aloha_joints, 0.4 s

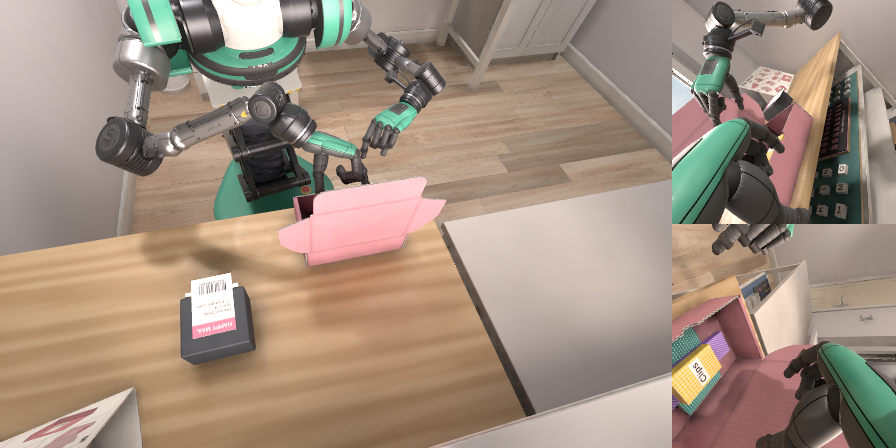R joints 85 26 -56 104 56 -66 -31, 610 41 924, 64 -1 -76, 7 100 5, 51, tips 15 0 125, 15 88 125, 6 44 74, -10 40 66, -21 39 60. L joints 7 49 16 127 101 -67 -54, 453 201 832, 29 -37 -88, -24 86 -44, 47, tips 15 -4 124, 16 -88 125, 6 -43 75, -10 -40 66, -21 -39 60. Torso joints 122. Base. Camera 963 -161 1447, -47 25 -84, 39 92 5
[0.130, 0.857, 0.286, 2.216, 1.765, -1.175, -0.950, 0.49, 0.015, -0.004, 0.124, 0.016, -0.088, 0.125, 0.006, -0.043, 0.075, -0.010, -0.040, 0.066, -0.021, -0.039, 0.060, 1.490, 0.454, -0.975, 1.816, 0.973, -1.153, -0.544, 0.53, 0.015, 0.000, 0.125, 0.015, 0.088, 0.125, 0.006, 0.044, 0.074, -0.010, 0.040, 0.066, -0.021, 0.039, 0.060, 0.122, 0.000, 0.000, 0.000]

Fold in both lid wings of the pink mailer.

[0.620, 0.875, 0.015, 1.876, 1.896, -1.327, -1.269, 0.36, 0.015, -0.010, 0.124, 0.016, -0.083, 0.125, 0.006, -0.044, 0.074, -0.010, -0.040, 0.065, -0.021, -0.039, 0.058, 1.528, 0.578, -0.782, 1.773, 1.342, -1.156, -0.901, 0.41, 0.015, 0.008, 0.125, 0.015, 0.086, 0.126, 0.007, 0.044, 0.074, -0.010, 0.041, 0.066, -0.021, 0.040, 0.060, 0.122, 0.000, 0.000, 0.000]
